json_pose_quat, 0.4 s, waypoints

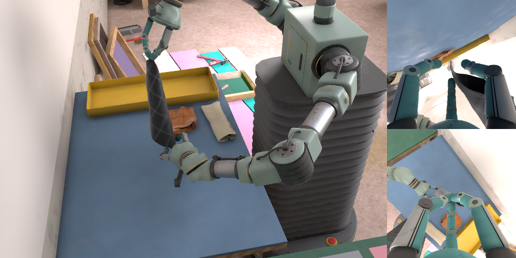R 598 115 430, 48 28 -83, 41 -91 -7, 0, tips 0 -7 147, 7 1 146, -9 5 147. L 561 129 74, 19 -90 -40, 98 21 0, 44, tips 0 30 147, 26 -15 147, -26 -15 146. Base. Camera 619 1151 961, -10 -78 -62, -98 16 -5
{"right": {"position": [0.598, 0.115, 0.430], "rotation": [0.094, -0.938, -0.192, -0.274], "gripper": 0.000, "thumb": [0.000, -0.007, 0.147], "index": [0.007, 0.001, 0.146], "middle": [-0.009, 0.005, 0.147]}, "left": {"position": [0.561, 0.129, 0.074], "rotation": [0.426, 0.526, 0.651, -0.345], "gripper": 0.044, "thumb": [0.000, 0.030, 0.147], "index": [0.026, -0.015, 0.147], "middle": [-0.026, -0.015, 0.146]}, "base": [0.000, 0.000, 0.000]}

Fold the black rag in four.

{"right": {"gripper": 0.009, "thumb": [0.000, 0.009, 0.137], "index": [-0.012, -0.007, 0.133], "middle": [0.013, -0.007, 0.132]}, "left": {"position": [0.562, 0.126, 0.074], "index": [0.026, -0.016, 0.147]}}
